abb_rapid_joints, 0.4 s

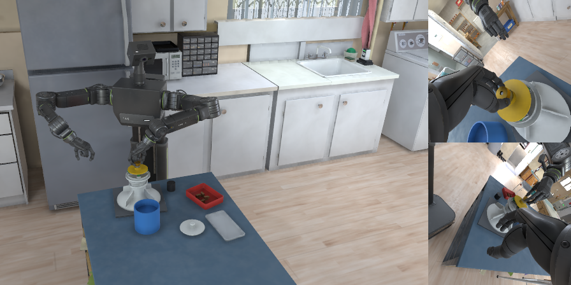R joints 97 48 -97 91 127 -70 -64, 506 -149 202, 0 0 -100, -17 98 0, 44, tips 13 11 105, 20 68 105, 6 68 105, -8 33 56, -18 33 50. L joints 110 48 -111 102 116 -46 -23, 520 116 216, 0 -1 -100, -38 93 -1, 21, tips 15 -23 104, 20 -58 105, 4 -56 105, -9 -36 47, -18 -35 43. Torso joints 764. Base. Camera 2196 638 1202, -89 -9 -45, -12 99 4
T_ROB_R: MoveAbsJ [96.9,47.9,-96.8,90.8,127.3,-69.6,-64.1], vmax, fine, tool0;
T_ROB_R: g_MoveTo 44.0;
T_ROB_R: Set_thumb [12.6,11.1,104.7];
T_ROB_R: Set_index [19.8,67.5,105.1];
T_ROB_R: Set_middle [5.8,68.0,105.4];
T_ROB_R: Set_ring [-8.4,33.4,55.7];
T_ROB_R: Set_little [-18.0,32.8,49.8];
T_ROB_L: MoveAbsJ [110.3,47.6,-111.5,102.5,115.5,-45.6,-22.9], vmax, fine, tool0;
T_ROB_L: g_MoveTo 21.2;
T_ROB_L: Set_thumb [15.4,-23.0,104.1];
T_ROB_L: Set_index [20.2,-57.6,105.3];
T_ROB_L: Set_middle [4.1,-55.8,105.0];
T_ROB_L: Set_ring [-8.9,-35.9,47.1];
T_ROB_L: Set_little [-18.2,-35.0,43.1];
Set_torso [764.0];
Set_base [0.0,0.0,0.0];

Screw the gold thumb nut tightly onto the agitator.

T_ROB_R: g_MoveTo 43.8;
T_ROB_R: Set_thumb [12.6,11.5,104.6];
T_ROB_R: Set_index [19.8,67.6,105.1];
T_ROB_R: Set_ring [-8.4,33.3,55.7];
T_ROB_R: Set_little [-17.9,32.9,49.5];
T_ROB_L: MoveAbsJ [110.1,47.4,-111.2,102.3,116.1,-46.3,-23.8], vmax, fine, tool0;
T_ROB_L: g_MoveTo 6.6;
T_ROB_L: Set_thumb [10.1,-40.9,98.1];
T_ROB_L: Set_index [19.2,-47.4,102.3];
T_ROB_L: Set_middle [5.1,-48.2,102.3];
T_ROB_L: Set_ring [-9.1,-36.1,46.7];
T_ROB_L: Set_little [-17.8,-35.0,43.3];
Set_base [-0.1,-0.2,0.0];
